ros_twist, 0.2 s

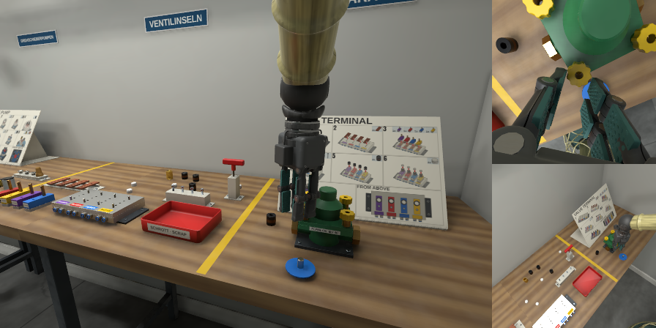R 761 -90 107, 0 1 -100, -57 -82 -1, 31. Base. Camera 313 -227 321, 84 48 -26, 50 -87 -1

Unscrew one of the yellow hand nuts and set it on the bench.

twist: {linear: {x: 0.044, y: 0.003, z: 0.003}, angular: {x: 0.00, y: 0.00, z: 0.00}}
gripper: {position: 0.030}
cmd_vel: {linear: {x: 0.000, y: 0.000}, angular: {z: -0.01}}
